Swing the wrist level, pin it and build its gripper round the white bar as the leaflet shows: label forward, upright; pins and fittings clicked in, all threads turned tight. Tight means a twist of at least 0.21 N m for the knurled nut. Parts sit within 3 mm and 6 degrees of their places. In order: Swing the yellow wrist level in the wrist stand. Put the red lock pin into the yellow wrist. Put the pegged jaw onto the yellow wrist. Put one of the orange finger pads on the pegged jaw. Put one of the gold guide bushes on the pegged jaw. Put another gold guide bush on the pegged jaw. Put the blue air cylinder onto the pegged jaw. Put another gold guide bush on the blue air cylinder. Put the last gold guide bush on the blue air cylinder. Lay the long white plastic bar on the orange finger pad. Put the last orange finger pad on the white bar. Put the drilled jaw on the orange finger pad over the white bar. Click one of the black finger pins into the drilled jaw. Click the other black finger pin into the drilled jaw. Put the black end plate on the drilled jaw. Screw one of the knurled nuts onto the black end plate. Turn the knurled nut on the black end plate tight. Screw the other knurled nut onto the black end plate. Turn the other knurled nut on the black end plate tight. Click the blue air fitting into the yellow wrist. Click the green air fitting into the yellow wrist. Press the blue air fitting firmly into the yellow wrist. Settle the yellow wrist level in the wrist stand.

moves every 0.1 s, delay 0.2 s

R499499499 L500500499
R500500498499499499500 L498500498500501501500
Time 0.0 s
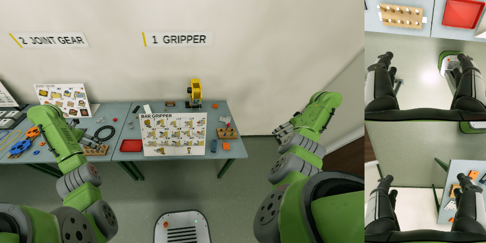C549 R657648358500600500400500491126t518426647i518574647m482574647r482426647e603596303 L366648337500600500600500509126t518574647i518426647m482426647r482574647e414612281

R503501496498498497500 L495499496499503502500
R508503493497495494500 L490499492497507505500
R512506490495493490500 L484499488495510508500
R515508488493491488500 L480500485494512510500
R517507487492490487500 L479500484493514511500
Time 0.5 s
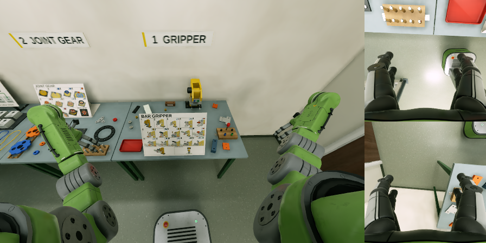C549 R660650356506600496401506486126t518426647i518574647m482574647r482426647e603596303 L363648334494600497600506501126t518574647i518426647m482426647r482574647e414612281

R517506487492489487500 L479499485492514511500
R517505487491489486500 L479497486491514510500
R517503488490490487500 L480495486491514510500
R517501489490490487500 L480494487491514510500
R516499489490489487500 L481494488490514510500
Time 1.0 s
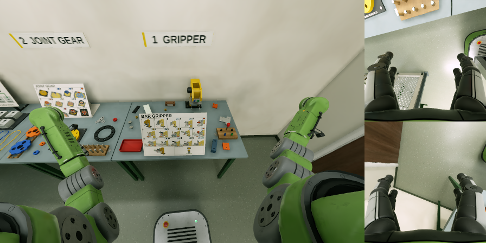C549 R670653349531594485409524465126t518426647i518574647m482574647r482426647e599603302 L351647327474596487594522475126t518574647i518426647m482426647r482574647e415613280

R515499489490489488500 L482494487490513509500
R514497490490490488500 L482492488489513509500
R513495491489490488500 L482490489489513509500
R512494493489489488500 L483489490488513509500
R512493494489489489500 L484489489488512509500
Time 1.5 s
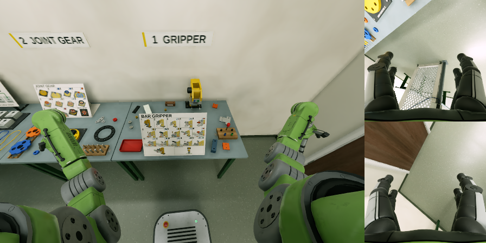C549 R680653344554581477425534444126t518426647i518574647m482574647r482426647e596609301 L341643321454586479580530447126t518574647i518426647m482426647r482574647e417615278

R511492494488490489500 L484488490488512508500
R509490495488490489500 L485487490487512508500
R508490496488490489500 L485486491486512508500
R507489497488490489500 L486486492486511508500
R506488498487490490500 L487485493486511508500
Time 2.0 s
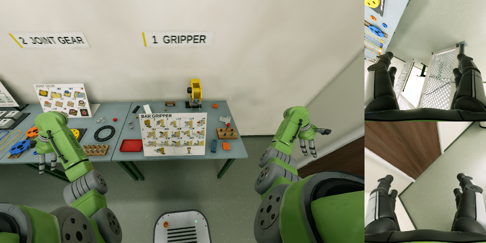C549 R686648342573563474444532423126t518426647i518574647m482574647r482426647e592615299 L332636316437573474561525424126t518574647i518426647m482426647r482574647e418617277

R505488499487490490500 L488485493486511507500
R504488500487490490500 L489484493486510507500
R503488501487490490500 L489483494485509507500
R501487503487491490500 L490483496485509507500
R500487504487491490500e496505499 L491482496484509507500e504499497
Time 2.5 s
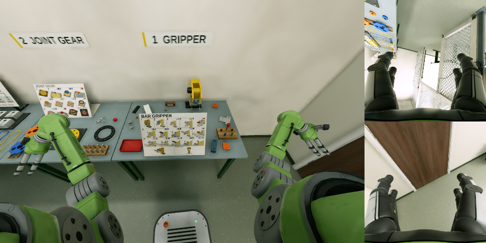C549 R690642342587543476465520409126t518426647i518574647m482574647r482426647e587620297 L325628312423556471542510410126t518574647i518426647m482426647r482574647e420619275

R499487505486491491500e492508494 L492482496484509507500
R498487505486491491500 L492482496484509507500
R496488505486491490500 L494482497484508507500
R496487506486491490500 L495480499484507507500
R494488507486491491500 L496481500483507506500
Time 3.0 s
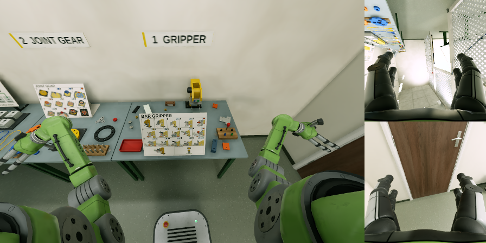C549 R690635345596522483483500401126t518426647i518574647m482574647r482426647e584624294 L320618311412537470526486405126t518574647i518426647m482426647r482574647e422619273

R493488509486492491500 L496481500483507506500
R492489510486492491500 L497481500483506507500
R492489510485492491500 L497481500483506507500
R490490510485492491500 L498482501483506506500
R489490510486492491500 L500481502483505506500
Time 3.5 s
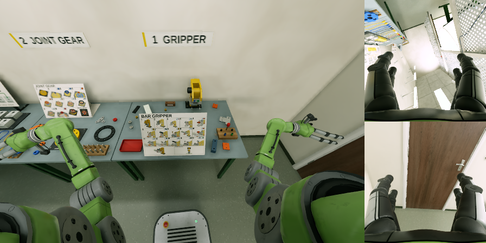C549 R687628351600503496497476403126t518426647i518574647m482574647r482426647e579629291 L318607312405518473518459411126t518574647i518426647m482426647r482574647e424620272

R488492511486492491500 L501481503482504507500
R487492512485492490500 L501482503482504507500
R486493512485493490500 L501482504482504507500
R485494512485493491500 L502482504483504507500
R485495512485493492500 L503483505483504507500
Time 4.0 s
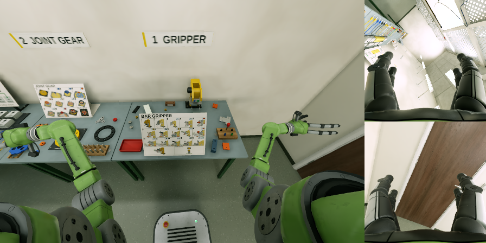C549 R681623358599487511503450413126t518426647i518574647m482574647r482426647e575633287 L318597314402499479517434427126t518574647i518426647m482426647r482574647e425622270

R485496511486493492500e496504496 L504484505482503507500e504498496
R488497508489495493500e495505495 L505483506482502507500
R492497505493496495500 L505483506482502507500
R496499503496498497500 L506484507482502507500
L506485507482502507500
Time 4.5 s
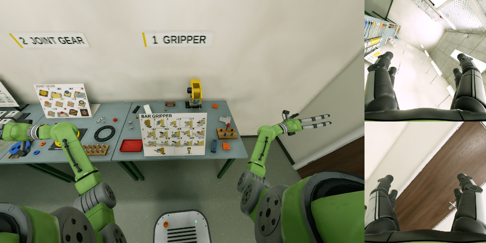C549 R673621364594479526504430428126t518426647i518574647m482574647r482426647e572635284 L321587318403481487523416451126t518574647i518426647m482426647r482574647e427622268

L507487508482501507500
L508487508483501507500
L508487508483501507500
L508488508483500507500
L506489506487500506500
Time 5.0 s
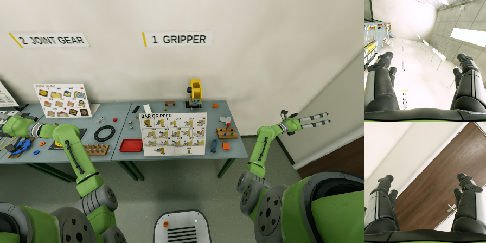C549 R673621365594478527503428430126t518426647i518574647m482574647r482426647e572636283 L324579323406467498533408480126t518574647i518426647m482426647r482574647e429623266

L504493504491501505500
L502496501495501503500
L501499500498500501500
hold
hold
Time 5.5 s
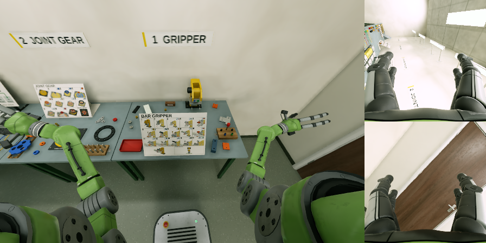C549 R673621365594478527503429430126t518426647i518574647m482574647r482426647e572636283 L327575326409459506540409497126t518574647i518426647m482426647r482574647e430623265

hold
hold
hold
R499498498 L499499497
hold
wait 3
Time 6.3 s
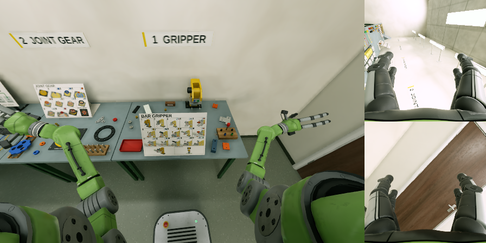C549 R673621365594478527503428430126t518426647i518574647m482574647r482426647e571636283 L327575326409459505541409497126t518574647i518426647m482426647r482574647e430623265

R500499498 L501498500498500501500
L504496504492500503500
L507493510484499506500
L512490518475499509500
L516489524467498513500
L521490530460497518500
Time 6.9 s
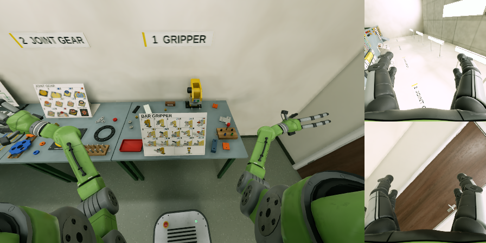C549 R673621365594478527503429430126t518426647i518574647m482574647r482426647e571636283 L329573329411455512546412513126t518574647i518426647m482426647r482574647e431623264

L526494536454496522500e504504495
L531500541448495526500e505505494
L535508544444494531500e506505494
L538518544440494537500e506505493
L539530542438494541500
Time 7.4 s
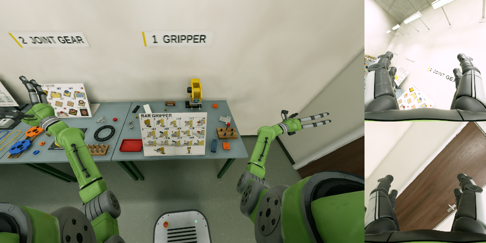C549 R673620365594478527503429430126t518426647i518574647m482574647r482426647e571636283 L343569349428448546565471570126t518574647i518426647m482426647r482574647e433623262

Re500499501 L538542537438495545500e507506492
L536552530438497548500
L533559521439500550500
L526566510440503550500e506505493
L520568499442506548500e506502493
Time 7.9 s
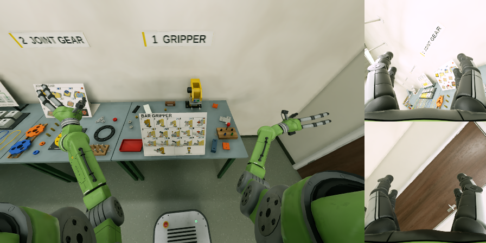C549 R673620365594478527503429430126t518426647i518574647m482574647r482426647e571636283 L363591370453479585528588538126t518574647i518426647m482426647r482574647e437625257

L515566489446509546500e506501493
L510563481449511541500
L506555474453513536500
L502547470457513531500
L500539470462513526500
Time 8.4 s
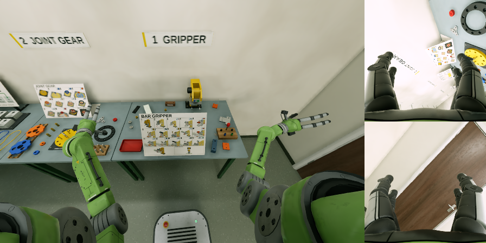C549 R673621365594478527503429430126t518426647i518574647m482574647r482426647e571636283 L372628367460533586448569449126t518574647i518426647m482426647r482574647e440628253

L498530472468511521500
L498523475475509515500
L498515482482506510500
L498508489490504505500
L499503495496502502500
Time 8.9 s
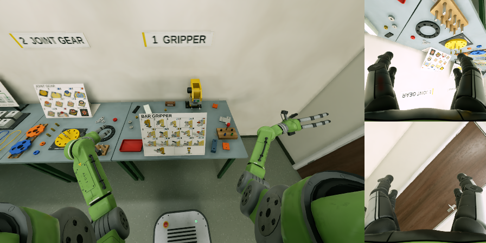C549 R673621365594478527503429430126t518426647i518574647m482574647r482426647e571636283 L372646352456562566420506441126t518574647i518426647m482426647r482574647e443628250

hold
hold
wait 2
R497499501498499499500
R492498505493497496500
R483499511487494491500
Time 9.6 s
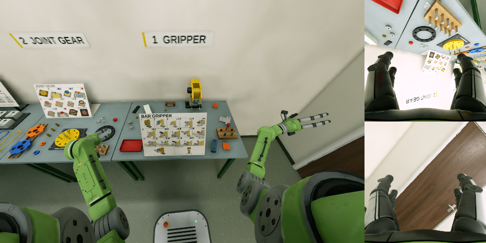C549 R673621365594478527503429430126t518426647i518574647m482574647r482426647e571636283 L372648350456564563418500443126t518574647i518426647m482426647r482574647e443628250

R473501517479492486500
R462505523472489481500
R451512527466487477500
R443522528460486473500
R436533526455484470500
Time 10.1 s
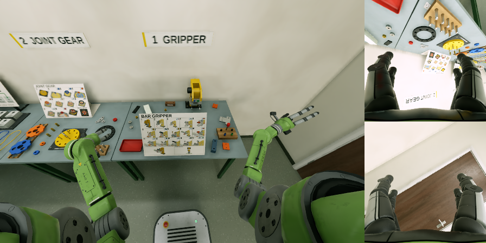C549 R661622373584471546494411455126t518426647i518574647m482574647r482426647e567639279 L372648350456564563418500443126t518574647i518426647m482426647r482574647e443628250

R433544520452483469500
R434553510452484468500
R438558500452484467500
R446559490453484469500e484483474
R452560480452484469500 Le499503502
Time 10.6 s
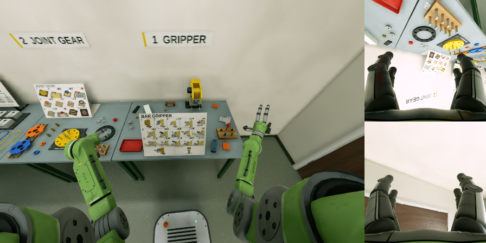C549 R628642386554489583448418523126t518426647i518574647m482574647r482426647e558644266 L372648350456564563418500443126t518574647i518426647m482426647r482574647e443628250

R462561471455487470500
R476546472466490477500
R485531477475492483500
R492522481482494489500
R496511489490497494500
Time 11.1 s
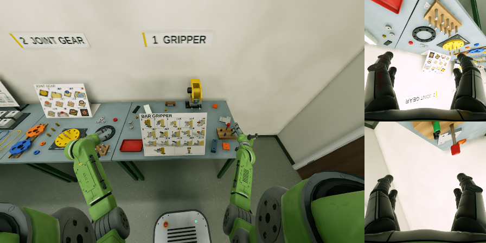C549 R607671377539532587413483545126t518426647i518574647m482574647r482426647e551640254 L372648351456564563418500443126t518574647i518426647m482426647r482574647e443628251

R499503496
hold
hold
hold
R500492499t500504500i500496500m500496500r500504500 L499492500499500499500
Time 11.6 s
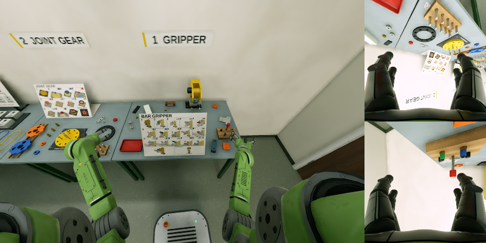C549 R605678372538542582409500542126t518426647i518574647m482574647r482426647e549640251 L372648351456564563418500443126t518574647i518426647m482426647r482574647e443628250

R500484499t500505500i500495500m500495500r500505500 L498482501497500498500
R500481499t500505500i500496500m500496500r500504500 L497468503495500497500
R500482499t500504500i500496500m500496500r500504500 L496458505494499496500
R500489499t500503500i500496500m500496500r500504500 L495451507493499495500
Rt500502500i500496500m500496500r500504500 L495452506493500495500
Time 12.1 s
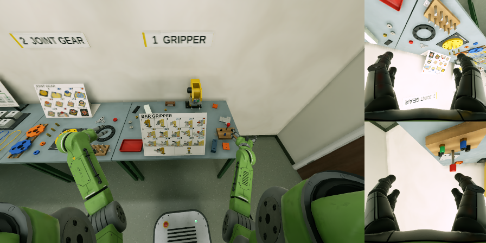C549 R605672372538542582409500542121t518432647i518568647m482568647r482432647e549639250 L371639352458568560418500442126t518574647i518426647m482426647r482574647e440625254

Rt500503500i500496500m500496500r500504500 L496463504494500496500
Ri500496500m500496500r500504500 L497476502496500497500
Rt500503500i500496500m500496500r500504500 L499488500
Rt500503500i500496500m500496500r500504500 L500495499
Rt500503500i500496500m500496500r500504500
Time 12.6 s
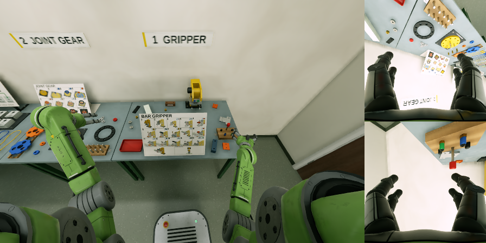C549 R605670372538542582409500542109t518437647i518561647m482561647r482439647e549639250 L369620354463577552419500442126t518574647i518426647m482426647r482574647e431612267

Rt500503500i500496500m500496500r500504500
Rt500503500i500496500m500496500r500504500
Rt500503500i500496500m500496500r500504500
R501500500t500503500i500496500m500496500r500504500
R501500500t500504500i500496500m500496500r500504500 L501499500
Rt500504500i500496500m500496500r500504500
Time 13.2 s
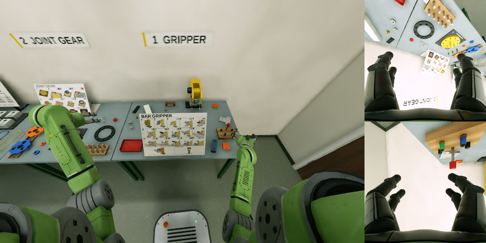C549 R605670372538542582409500542096t518443647i518554647m482554647r482446647e549639250 L369620354463577552419500442126t518574647i518426647m482426647r482574647e431611267

Rt500504500i500496500m500496500r500504500
Rt500503500i500496500m500496500r500504500
Rt500503500i500496500m500496500r500504500
Rt500504500i500496500m500496500r500504500
Rt500504500i500496500m500496500r500504500
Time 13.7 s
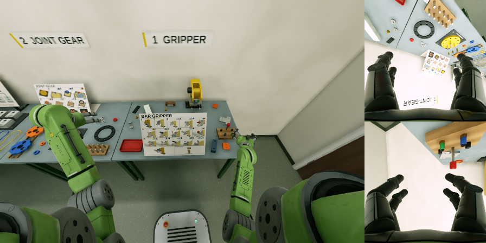C549 R605670372538542582409500542084t518449647i518549647m482549647r482451647e549639250 L369620355463577552419500442126t518574647i518426647m482426647r482574647e431611267

Rt500504500i500496500m500496500r500504500
Rt500503500i500496500m500496500r500504500
Rt500503500i500495500m500495500r500505500 B504499500
Rt500503500i500495500m500495500r500505500 B511497499
Rt500504500i500495500m500495500r500505500 B519494498
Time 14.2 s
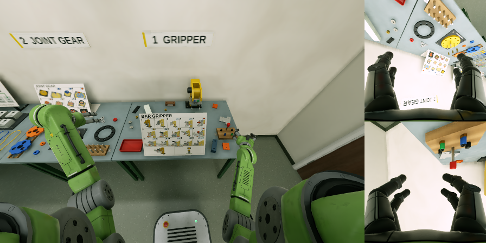C549 R605670372538542582409500542073t518454647i518543647m482543647r482457647e549639250 L369620355463577552419500442126t518574647i518426647m482426647r482574647e431611267

Rt500504500i500495500m500495500r500505500 B526492497
Rt500505500i500495500m500495500r500505500 B533490497
Rt500505500i500495500m500495500r500505500 B540488497
Rt500505500i500495500m500495500r500505500 B545486496
Rt500505500i500495500m500495500r500505500 B550485496
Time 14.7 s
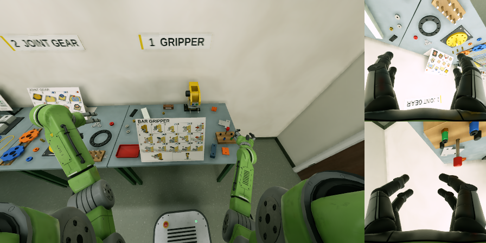C549 R605670372538542582409500542059t518461647i518535647m482535647r482465647e549639249 L370620355463577552418500442126t518574647i518426647m482426647r482574647e431611266

Rt500505500i500494500m500494500r500506500 B553484495
Rt500505500i500494500m500494500r500506500 B557482495
Rt500506500i500494500m500494500r500506500 B559481494
Rt500506500i500494500m500494500r500506500 B561481495
Rt500506500i500494500m500494500r500506500 B561482495
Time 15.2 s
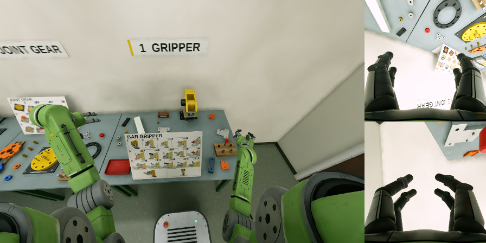C549 R605670372538542582409500542043t518469647i518527647m482527647r482473647e549639248 L370620355463577552419500442126t518574647i518426647m482426647r482574647e430611265

Rt500506500i500494500m500494500r500506500 B561482495
Rt500506500i500494500m500494500r500506500 B558482494
Rt500506500i500494500m500494500r500506500 B556483495
Rt500506500i500494500m500494500r500506500 B553484495
Rt500506500i500494500m500494500r500506500 B549485496
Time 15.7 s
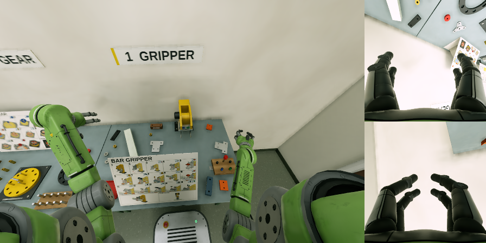C549 R605670372538542582409500542024t518479647i518518647m482518647r482482647e549639247 L370620354463577552419500442126t518574647i518426647m482426647r482574647e430611264

Rt500506500i500494500m500494500r500506500 L500500498 B543487496
Rt500506500i500494500m500494500r500506500 B537489497
Rt500506500i500494500m500494500r500506500 B531490497
Rt500506499i500494499m500494499r500506499 B525492498
Rt500506499i500495499m500495499r500505499 B517495498
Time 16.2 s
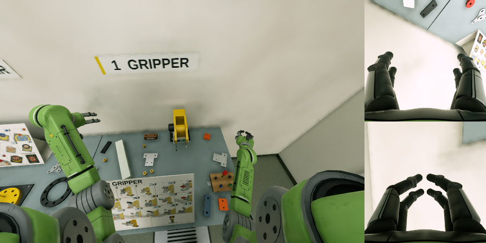C549 R605671371538542582409500542005t518488647i518510647m482510647r482490647e548639247 L369620354463577552419500442126t518574647i518426647m482426647r482574647e430611264

Rt500502500i500497499 B509497499
Rt500511495i500483491m500482491r500518491
Rt500508496i500486494m500486494r500514494
Rt500503499i500495498m500494498r500506498
Rt500502499
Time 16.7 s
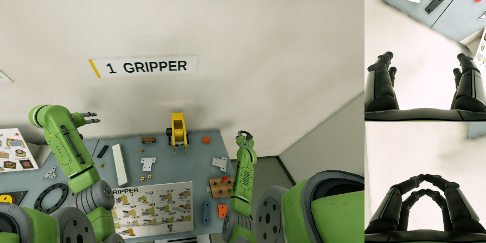C549 R605670371538542582409500542000t518494646i518505646m482506647r482494647e549639249 L369620354463577552419500442126t518574647i518426647m482426647r482574647e431612266

Rm500495497r500505497
hold
hold
hold
Ri500496498
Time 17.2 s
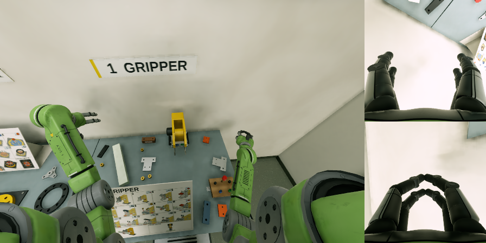C549 R605670372538542582409500542000t518492647i518505646m482506646r482494646e549639250 L369620354463577552419500442126t518574647i518426647m482426647r482574647e431611267

Rm500495498r500505498
hold
R497500500499499502500t500502498
R492500500498497504500
R485500500497495508500
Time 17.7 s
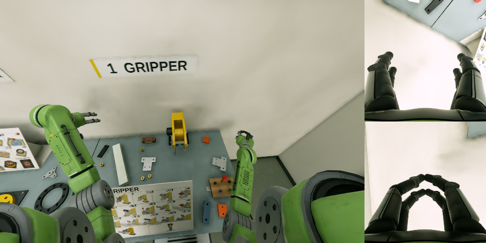C549 R605670372538542582409500542000t518493647i518505646m482506646r482494646e549639250 L369620354463577552419500442126t518574647i518426647m482426647r482574647e431612268

R479500501496493511500
R474500502495491513500m500496498r500504498
R471501502494490515500
R470501502494490516500
R471501502493490515500
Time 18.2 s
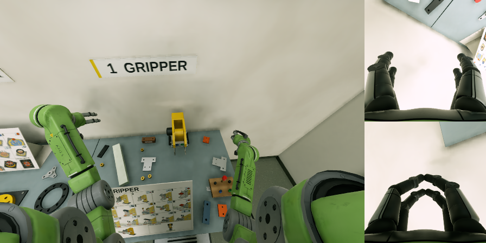C549 R594671373520553582406486532000t518492646i518505646m482506646r482494646e549637251 L369620354463577552419500442126t518574647i518426647m482426647r482574647e431612267

R471501502493490515500
R471501502494490516500
R471502502494490516500
R471501502494490515500
R471501502493490515500
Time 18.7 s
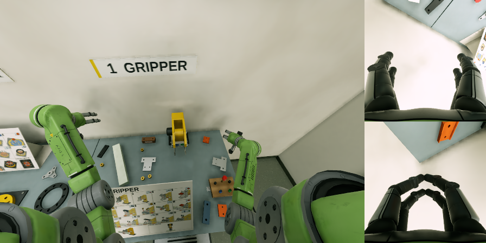C549 R577672374490564576409463519000t518492646i518505646m482506646r482494646e552635255 L369620354463577552419500442126t518574647i518426647m482426647r482574647e431612267

R471501502493489516500m500496498r500504498
R471501503494490516500
R471502503494490516500
R471502502494490515500
R472502502494490515500
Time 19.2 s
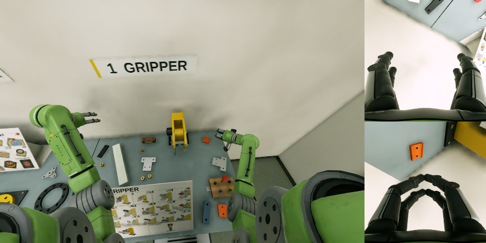C549 R561673375460565565420441509000t518492646i518505646m482506646r482494646e555633263 L369620354463577552419500442126t518574647i518426647m482426647r482574647e431612267

R471502502494490515500
R471502502493490516500
R471502503493490515500m500497498r500503498
R471503503494490515500
R471503502494490515500
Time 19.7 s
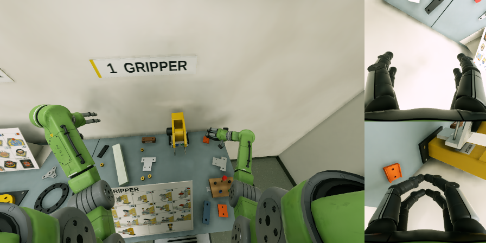C549 R544675376433556548438422505000t518492646i518505646m482506646r482494646e559631274 L369620354463577552419500442126t518574647i518426647m482426647r482574647e431612267

R471502502494491515500
R472502502494491515500
R472503502494491514500
R477502502496493511500
R482501501497495508500
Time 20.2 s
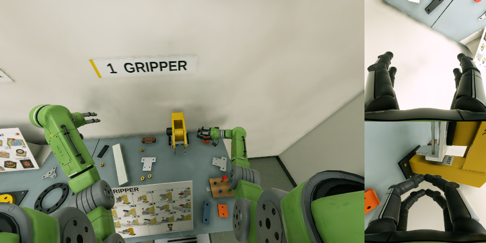C549 R528676378413539529461408505000t518492646i518505646m482507645r482493645e561628288 L369620354463577552419500442126t518574647i518426647m482426647r482574647e431612267

R487501501498497505500
R490501501
R495501499
hold
Ri500497498
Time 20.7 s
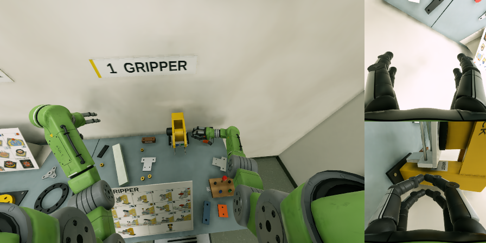C549 R520677378407531521470405507000t518492646i518505646m482507645r482493645e561624297 L369620354463577552419500442126t518574647i518426647m482426647r482574647e431612267

R500499500
Rt500502499
Ri500497499
Rt500498501i500502501m500504501r500496501
Rt500501501i500501501m500501501r500499501
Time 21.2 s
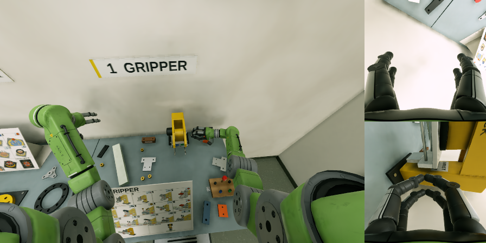C549 R520677379407531521470405507000t518492646i518505646m482507645r482493645e561625297 L369620354463577552419500442126t518574647i518426647m482426647r482574647e431612267

hold
Rt500503500
Rt500504498i500494497m500496498r500504498
Rt500517490i500475485m500477486r500523486
Rt500523486i500467478m500469479r500531479
Rt500515491i500477486m500479488r500521488
R495500500t500507496i500487494m500490495r500510495
R488502502t500500499i500497499m500500499r500500499
R483504503t500499499i500499499m500501500r500499500
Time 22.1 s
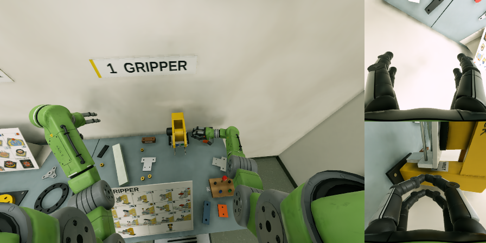C549 R520677379407531521470405507000t518495645i518505645m482505644r482495644e561625297 L369620354463577552419500442126t518574647i518426647m482426647r482574647e431612267

R482505502500499500500t500500499i500499499
R486503502
R489502502
R491502501
R491502500
